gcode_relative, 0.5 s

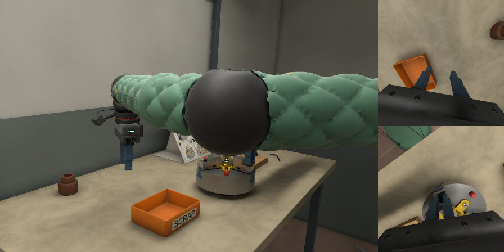R 627 95 124, 0 0 -100, 28 96 0, 10. L 850 450 151, 0 0 -100, 87 -50 0, 46. Base. Camera 208 1048 451, 57 -80 -21, -81 -59 5

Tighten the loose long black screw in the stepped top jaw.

T1 G91 G1 X1.8 Y2.7 Z-0.2 A-0.1 B0.0 C-55.9 S24.5
